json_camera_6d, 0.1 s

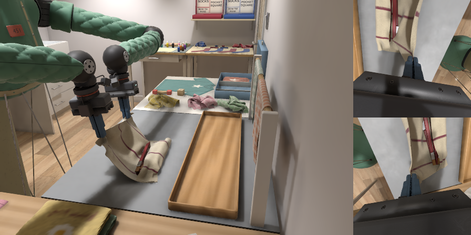R -229 47 857, 17 89 42, 96 -6 -26, 2. L -184 -9 1038, 13 96 26, -96 7 26, 2. Base. Camera 494, -1 -93 -38
{"right": {"position": [-0.229, 0.047, 0.857], "rotation": [0.206, -0.450, 0.869, 0.963, -0.065, -0.262], "gripper": 0.002}, "left": {"position": [-0.184, -0.009, 1.038], "rotation": [-0.228, 0.284, -0.931, -0.964, 0.066, 0.257], "gripper": 0.002}, "base": [0.000, 0.000, 0.000]}

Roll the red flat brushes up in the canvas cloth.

{"right": {"position": [-0.249, 0.064, 0.869], "rotation": [0.202, -0.452, 0.869, 0.955, -0.105, -0.277], "gripper": 0.005}, "left": {"position": [-0.200, 0.005, 1.048], "rotation": [-0.232, 0.286, -0.930, -0.957, 0.106, 0.272], "gripper": 0.000}, "base": [0.000, 0.000, 0.000]}
